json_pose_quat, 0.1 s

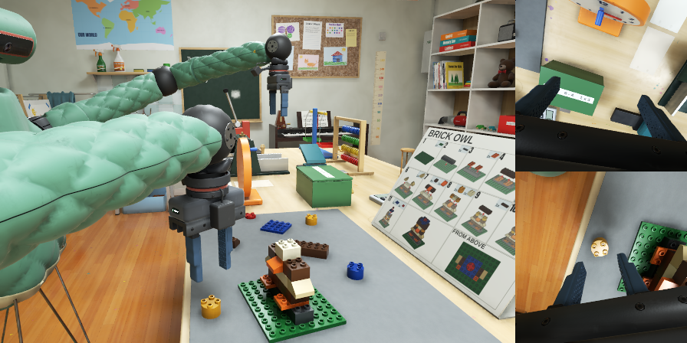R 501 -386 92, 0 0 -100, 87 50 0, 45. L 823 251 296, 0 0 -100, 0 100 0, 110. Camera 445 -895 358, 25 94 -22, 97 -26 -1
{"right": {"position": [0.501, -0.386, 0.092], "rotation": [0.001, 0.502, 0.865, 0.000], "gripper": 0.045}, "left": {"position": [0.823, 0.251, 0.296], "rotation": [0.000, 0.000, -1.000, -0.001], "gripper": 0.110}}

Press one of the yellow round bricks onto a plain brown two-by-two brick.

{"right": {"position": [0.499, -0.387, 0.062], "rotation": [0.001, 0.496, 0.868, 0.001]}, "left": {"position": [0.824, 0.250, 0.294]}}
